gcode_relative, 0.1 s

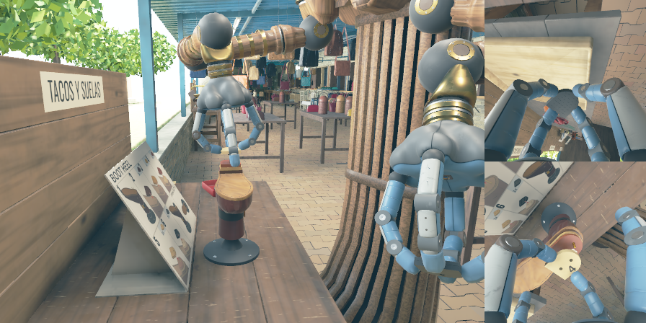R 567 80 275, -12 4 -99, -93 35 13, 40, tips 0 -33 164, 115 0 177, 0 27 163, -115 0 177. L 540 621 229, 45 38 -81, -80 -23 -55, 44, tips 0 31 177, 30 0 177, 0 -32 178, -29 0 178. Camera 909 852 433, -42 -88 -22, -90 43 0

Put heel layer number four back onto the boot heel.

T1 G91 G1 X-1.5 Y-3.8 Z-3.0 A-0.3 B-0.2 C0.0 S25.4
T2 G91 G1 X0.0 Y0.0 Z0.0 A0.0 B0.0 C0.0 S29.5
